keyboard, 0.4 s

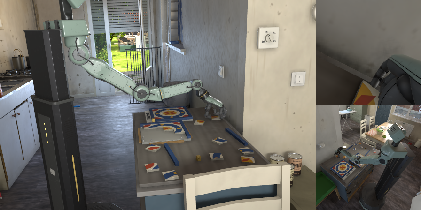R 342 601 1723, 1 100 0, 99 -1 -11, 31, tips 21 22 132, 21 91 133, 8 52 80, -14 49 72. Base. Camera 617, -1 27 96, 100 5 0

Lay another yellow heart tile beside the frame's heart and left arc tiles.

> a17 r38 s13 q1 x15 middle 0 1 -2 ring 0 1 -3
